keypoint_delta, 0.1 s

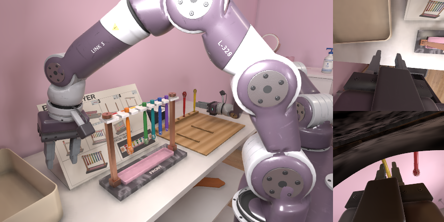R 190 403 1206, -81 0 58, -58 -9 -81, 20. L -253 282 438, -26 96 7, 77 16 62, 42. Base. Camera 486, 0 35 94, 100 1 0

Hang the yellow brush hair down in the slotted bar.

R503502511499498500499503500 L500500500 B500500500
